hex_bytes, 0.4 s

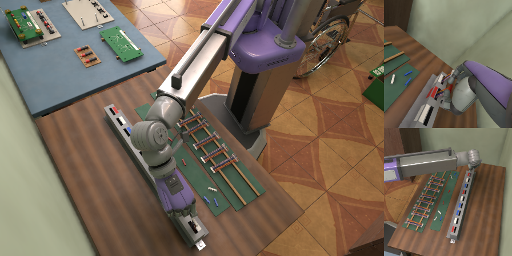R 24 689 239, 5 100 -2, 57 -5 -82, 4, tips 17 31 104, 18 63 104, 6 36 86, -9 31 78, -18 32 70. Base. Camera 1593, 6 81 58, 100 -7 0

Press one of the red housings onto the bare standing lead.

7FA8007D1800800800E388017D07FB7F684180D7FF808814800800800800800800800800800
